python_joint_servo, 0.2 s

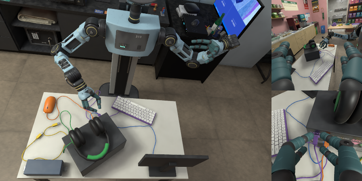R joints 9 48 -9 123 69 -66 74, 493 -178 157, 50 57 -65, 75 -66 0, 12, tips 18 -14 131, 19 14 131, -19 14 131, -19 -31 131. L joints 5 51 62 115 -41 95 -120, 295 343 483, 40 -92 -7, -91 -39 -14, 112, tips 19 66 131, 19 -66 131, -19 -66 131, -19 66 131. Torso joints 686. Base. Camera 982 -114 1084, -56 15 -82, 2 99 17
right.servo_j([0.161, 0.839, -0.152, 2.145, 1.196, -1.149, 1.283])
right.gripper.move(0.012)
right.move_thumb(0.018, -0.014, 0.131)
right.move_index(0.019, 0.014, 0.131)
right.move_middle(-0.019, 0.014, 0.131)
right.move_ring(-0.019, -0.031, 0.131)
left.servo_j([0.095, 0.896, 1.088, 2.007, -0.709, 1.659, -2.103])
left.gripper.move(0.112)
left.move_thumb(0.019, 0.066, 0.131)
left.move_index(0.019, -0.066, 0.131)
left.move_middle(-0.019, -0.066, 0.131)
left.move_ring(-0.019, 0.066, 0.131)
torso.move(0.686)
base.move(0.000, 0.000, 0.000)

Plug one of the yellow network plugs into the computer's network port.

right.servo_j([0.089, 0.759, -0.165, 2.131, 1.160, -0.996, 1.208])
right.move_ring(-0.019, -0.019, 0.131)
